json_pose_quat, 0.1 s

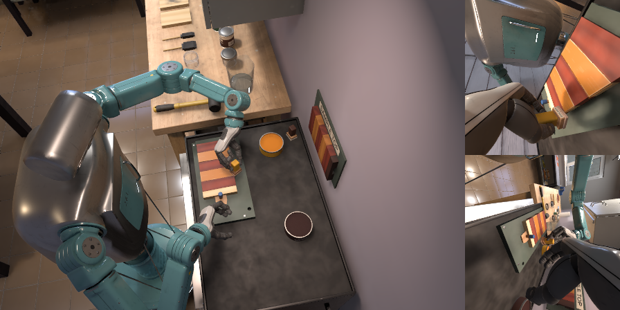R 439 -179 1097, 64 1 -77, 0 100 0, 52, tips 15 13 124, 21 80 125, 4 81 125. L 495 43 1052, 28 -58 -77, 90 43 0, 10, tips 16 -29 124, 15 -62 125, 7 -45 63. Base. Camera 465 -576 2126, 2 52 -85, 98 -16 -7
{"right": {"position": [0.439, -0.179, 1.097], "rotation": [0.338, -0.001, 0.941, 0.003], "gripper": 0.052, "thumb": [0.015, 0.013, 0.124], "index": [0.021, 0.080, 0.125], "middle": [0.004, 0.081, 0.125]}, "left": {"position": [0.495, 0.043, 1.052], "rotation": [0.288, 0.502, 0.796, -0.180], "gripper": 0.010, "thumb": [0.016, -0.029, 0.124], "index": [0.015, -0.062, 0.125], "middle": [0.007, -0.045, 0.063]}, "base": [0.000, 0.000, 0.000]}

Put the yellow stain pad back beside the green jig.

{"right": {"thumb": [0.015, 0.012, 0.124]}, "left": {"position": [0.509, 0.026, 1.048], "rotation": [0.301, 0.441, 0.831, -0.158], "gripper": 0.000, "thumb": [0.018, -0.046, 0.119], "index": [0.018, -0.045, 0.119]}}
